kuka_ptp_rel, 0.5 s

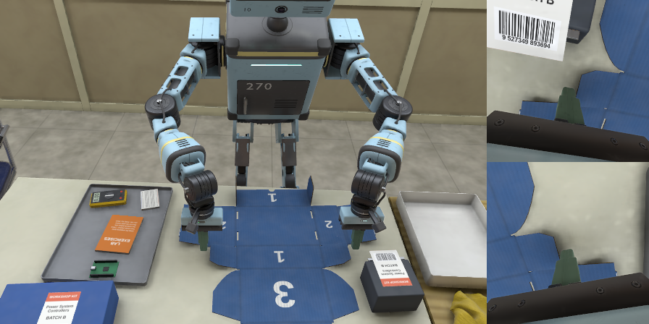R joints 103 24 -85 55 76 -74 32, 676 -232 40, 15 0 -99, -1 -100 0, 0. L joints 103 22 -85 55 75 -75 33, 675 209 41, 14 0 -99, 0 -100 0, 0. Torso joints 400. Base. Camera 1419 -144 934, -78 2 -62, 2 100 1

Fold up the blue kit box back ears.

R: PTP_REL {A1 -1.41, A2 -0.62, A3 -0.09, A4 -1.67, A5 -0.42, A6 1.50, A7 -0.82}
R: GRIP(0.1)
L: PTP_REL {A1 -1.32, A2 -0.84, A3 -0.21, A4 -2.10, A5 -0.30, A6 1.58, A7 -1.01}
L: GRIP(0.1)
SET_torso({t1 0.8})
